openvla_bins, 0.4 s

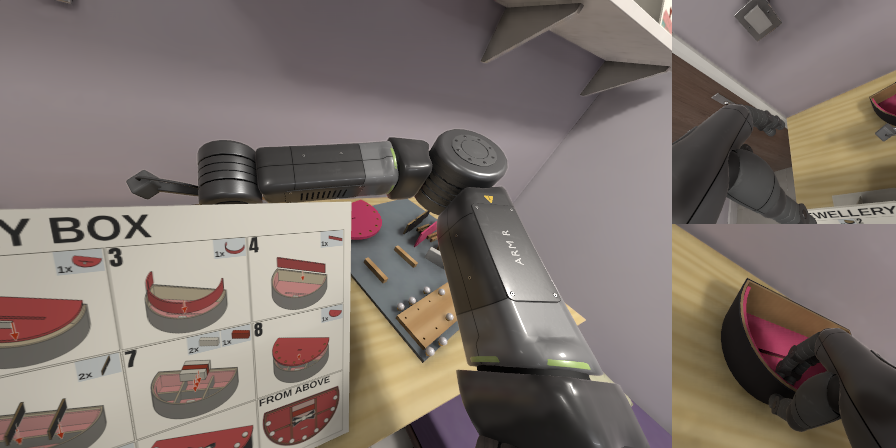R -201 34 461, -20 78 59, -20 -62 76, 8, tips 15 34 124, 23 58 125, 6 58 125, -9 42 56, -22 42 51. L -273 -140 67, -20 79 59, 59 57 -57, 96, tips 15 12 123, 23 -106 124, 6 -106 125, -10 -40 67, -21 -39 60. Base. Head -38 22. Camera 388, 20 -78 -59

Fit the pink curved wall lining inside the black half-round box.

132 114 117 128 128 128 43 128 125 128 128 132 128 128 133 128 128 128 131 127 127 129 128 128 128 128 128 128 255 128 128 128 128 128 128 128 128 128 128 128 128 128 128 128 128 128 128 128 128
